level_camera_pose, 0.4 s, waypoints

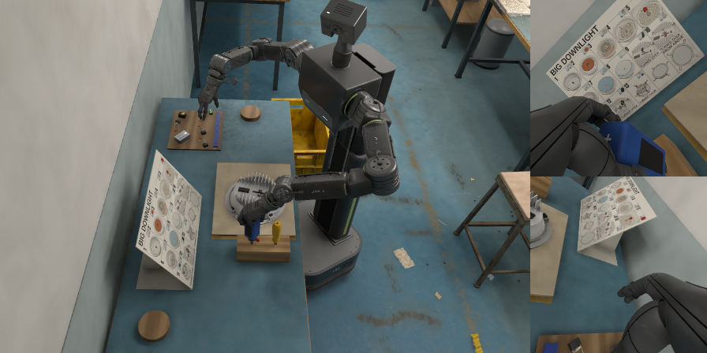R -172 1221 1483, 0 100 0, -56 0 -83, 81, tips 13 -10 103, 20 89 104, 5 89 105, -8 34 55, -18 33 50. L 18 1224 919, 0 100 0, 100 0 8, 44, tips 17 -9 105, 21 -66 105, 4 -65 104, -8 -36 47, -18 -35 43. Base. Camera 1410, 4 74 68, 100 -5 0
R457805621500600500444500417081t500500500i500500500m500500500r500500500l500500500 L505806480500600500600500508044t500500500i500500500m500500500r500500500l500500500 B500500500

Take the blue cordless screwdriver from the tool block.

Rm499500500l500500499 L505808480500600500600500508030t500458487i498516496m501515496r500501500l501500501
